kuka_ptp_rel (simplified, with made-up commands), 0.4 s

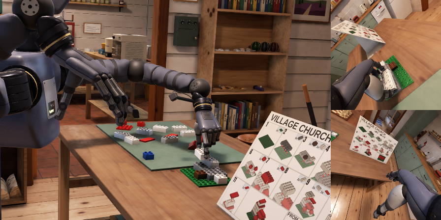R joints 101 105 -56 112 -81 95 -170, 331 -500 1109, 0 0 -100, 100 0 0, 96, tips 15 -12 123, 21 106 124, 4 106 125, -13 107 122, -28 104 102. L joints 91 38 -97 82 113 -54 -37, 595 115 874, -1 1 -100, -30 95 1, 36, tips 12 -14 124, 15 -86 125, 7 -45 62, -10 -42 56, -22 -42 51. Torso joints 595. Base. Camera 485 -1348 1295, -1 98 -19, 100 2 5

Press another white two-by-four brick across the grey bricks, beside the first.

R: PTP_REL {A1 -0.03, A2 0.07, A3 -0.10, A4 0.03, A5 0.00, A6 -0.12, A7 -0.04}
L: PTP_REL {A1 -0.51, A2 -0.27, A3 -2.03, A4 -0.69, A5 1.11, A6 2.19, A7 1.45}
L: GRIP(21.4)
L: SET_thumb({thumb_x 0.9, thumb_y -0.1, thumb_z 0.2})
